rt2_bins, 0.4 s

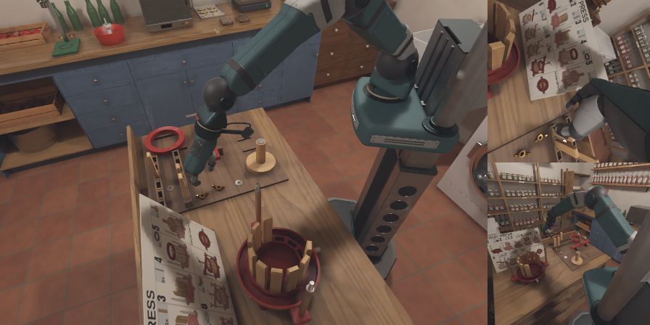R 563 423 226, 9 -29 -95, 45 87 -22, 22, tips 15 21 124, 15 73 125, 6 43 74. Base. Camera 330 877 774, 18 -68 -71, -98 -21 -5

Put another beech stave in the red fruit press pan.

0 165 112 113 152 131 77 197 128 128 128 128 128 128 128 128 128 128 128 128
